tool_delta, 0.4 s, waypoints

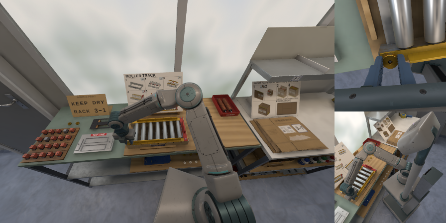R -239 645 322, 0 100 -1, 100 0 -2, 24. Base. Head 18 48. Camera 735, 0 74 67, 100 0 0

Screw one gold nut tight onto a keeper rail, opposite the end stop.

R500501499500501608496 B500500500
